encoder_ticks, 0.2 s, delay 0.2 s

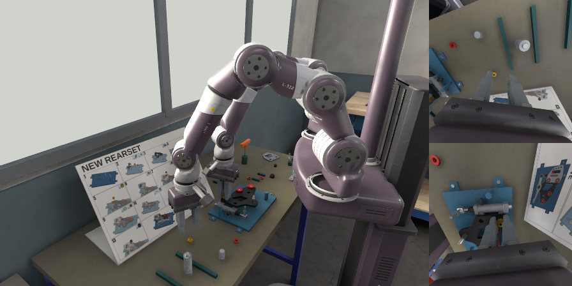R joints -35 33 33 87 2 30 137, 378 42 60, -4 -1 -100, 97 -24 -4, 15. L joints 13 26 30 96 0 28 -60, 432 275 98, 0 0 -100, 73 68 0, 35. Torso joints 737. Base. Camera 204 871 623, 23 -89 -39, -97 -25 0
1646,2419,2423,3038,2073,2384,3610,15,2196,2344,2387,3136,2050,2372,1363,35,737,0,0,2048

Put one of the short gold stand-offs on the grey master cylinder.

1643,2432,2422,3028,2066,2386,3619,0,2196,2345,2386,3136,2050,2373,1364,35,737,0,0,2048
